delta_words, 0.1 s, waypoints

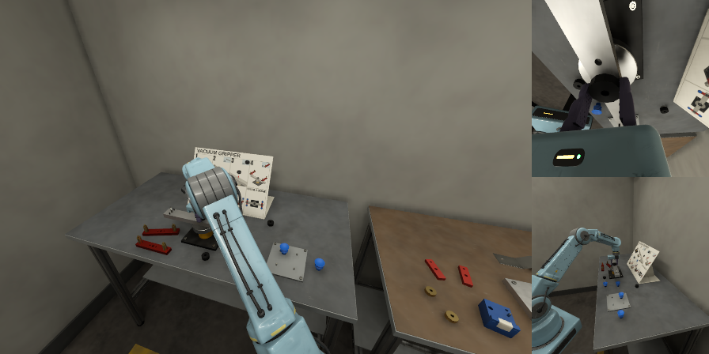R -253 551 667, 0 100 -1, 27 0 96, 40. Base. Camera 664, 0 50 87, 100 0 0

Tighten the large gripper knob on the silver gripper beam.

R down 2 near 2 cw 2 open 15 B500500500
